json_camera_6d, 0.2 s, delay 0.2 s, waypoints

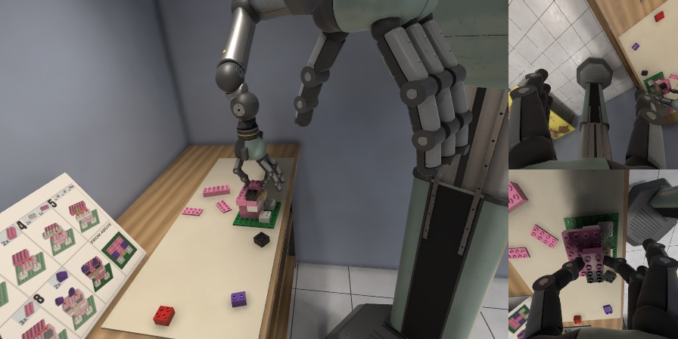R 1 37 862, 11 88 47, 96 3 -29, 24, tips 0 -21 144, 23 79 145, 0 21 146, -23 78 145. L 102 -42 276, 12 88 46, -60 -31 73, 126, tips 0 76 145, 23 -74 147, 0 -74 147, -23 -74 147. Base. Camera 555, -11 -88 -46
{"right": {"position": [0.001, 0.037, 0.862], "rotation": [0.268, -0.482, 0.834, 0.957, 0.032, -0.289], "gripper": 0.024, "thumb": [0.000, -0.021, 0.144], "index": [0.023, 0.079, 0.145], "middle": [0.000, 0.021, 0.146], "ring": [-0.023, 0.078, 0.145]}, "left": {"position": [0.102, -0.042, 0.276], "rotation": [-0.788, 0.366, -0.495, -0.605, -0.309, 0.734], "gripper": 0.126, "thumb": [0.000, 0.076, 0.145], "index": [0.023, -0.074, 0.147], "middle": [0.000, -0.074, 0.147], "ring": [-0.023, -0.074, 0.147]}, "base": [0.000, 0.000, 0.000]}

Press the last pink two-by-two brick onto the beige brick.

{"right": {"position": [-0.001, 0.041, 0.859], "rotation": [0.270, -0.483, 0.833, 0.956, 0.033, -0.291], "gripper": 0.010, "thumb": [0.000, 0.009, 0.128], "index": [0.023, 0.079, 0.145], "middle": [0.000, -0.025, 0.118], "ring": [-0.023, 0.079, 0.145]}, "left": {"position": [0.102, -0.042, 0.275], "rotation": [-0.788, 0.365, -0.496, -0.605, -0.310, 0.734], "gripper": 0.126, "thumb": [0.000, 0.076, 0.145], "index": [0.023, -0.074, 0.147], "middle": [0.000, -0.074, 0.147], "ring": [-0.023, -0.074, 0.147]}, "base": [0.000, 0.000, 0.000]}
